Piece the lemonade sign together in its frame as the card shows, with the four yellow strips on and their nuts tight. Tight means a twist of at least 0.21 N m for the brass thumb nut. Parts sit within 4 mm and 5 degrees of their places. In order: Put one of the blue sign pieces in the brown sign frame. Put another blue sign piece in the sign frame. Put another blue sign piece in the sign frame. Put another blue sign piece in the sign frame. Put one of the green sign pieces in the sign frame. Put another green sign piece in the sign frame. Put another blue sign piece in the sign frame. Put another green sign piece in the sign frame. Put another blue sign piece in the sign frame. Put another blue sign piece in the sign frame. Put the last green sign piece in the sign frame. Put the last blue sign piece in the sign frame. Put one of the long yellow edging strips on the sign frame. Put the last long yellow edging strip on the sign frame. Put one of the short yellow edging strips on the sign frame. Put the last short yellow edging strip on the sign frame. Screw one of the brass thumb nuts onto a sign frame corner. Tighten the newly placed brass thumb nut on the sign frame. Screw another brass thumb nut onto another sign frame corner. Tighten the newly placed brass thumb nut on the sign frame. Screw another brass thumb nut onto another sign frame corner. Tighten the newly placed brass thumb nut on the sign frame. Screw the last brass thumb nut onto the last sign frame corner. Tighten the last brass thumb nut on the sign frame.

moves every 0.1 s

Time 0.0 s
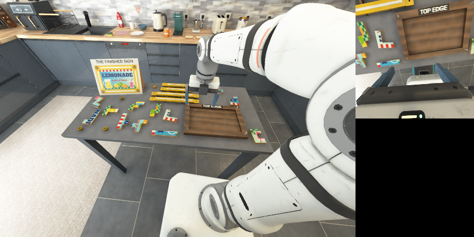C550 R526593352500600500599500485110e543512263 E509550

R500500500500500500460
R497502501500502500460
R493506503500506500460
R484514508500516500464
R475523513500528500500
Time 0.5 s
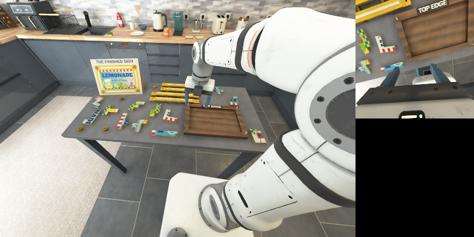C550 R523596354500600500597500474082e542512266 E509550

R468529516500539500500
R464532517500547500500
R463532517500552500500
R463532518501554500500
R463533519501553501500
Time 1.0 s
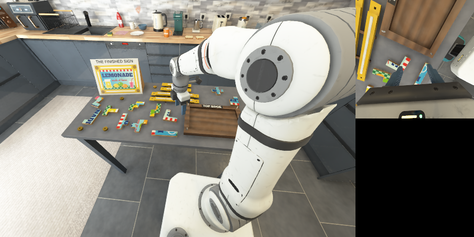C550 R502615363501600500533499406064e535515284 E509550

R462535519501552501500
R466538517501542500500
R473540512501528500500
R484533507501514501500
R494523504500505501500
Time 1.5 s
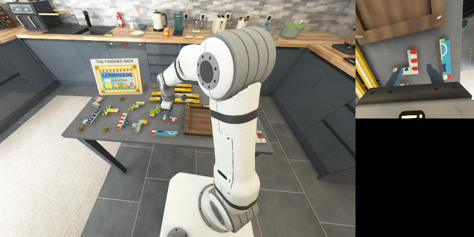C550 R488634370501600500478500402064e524523300 E509550

R499512501
R500505500
hold
hold
R500500500501500500481
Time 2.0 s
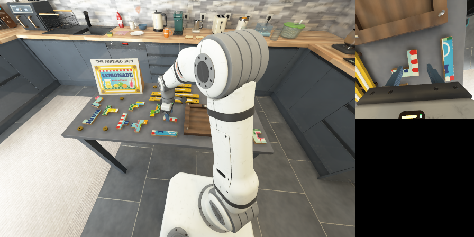C550 R488636370500600500478500402064e523524302 E509550

R500503501
R501507501
R501514502500499500500
R501518503
R501516502
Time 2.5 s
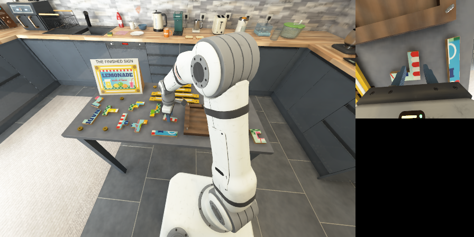C550 R488642371500600500479500402045e521525305 E509550

R501510501
R500504500
hold
hold
R500500500500500500460
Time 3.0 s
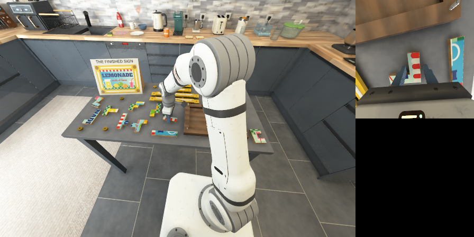C550 R488644371500600501479501402045e521526307 E509550

R500500500500500500460
R500500500500500500460
R500500500500500500465
hold
hold
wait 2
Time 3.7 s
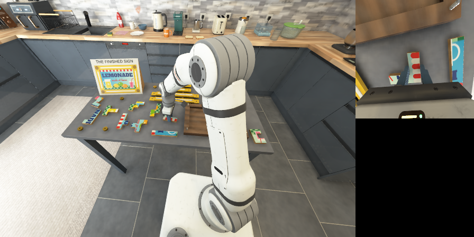C550 R488644371500600500479501402028e521526307 E509550

R500493500
R501484500
R505470500
R512462501500497500500
R527466504500485500500
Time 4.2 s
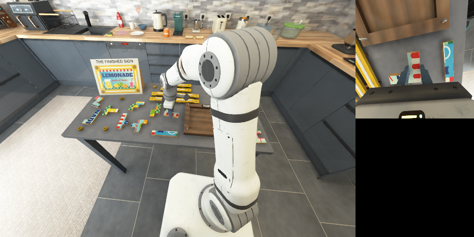C550 R492631372500600501483501401028e525523301 E509550

R541476506499471500500
R551488507499458500500
R554496507500449500500
R553500507500445500500
R550500507500444499500
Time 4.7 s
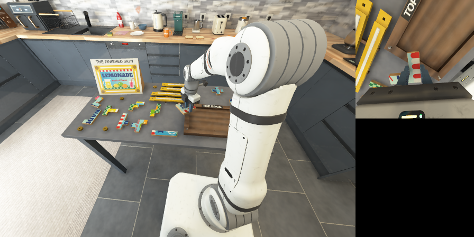C550 R519627376499600500564500423028e535520298 E509550

R548500507501444499500
R546500506501445499500
R546500506500445499500
R545500506500444499500
R545500507500444500500
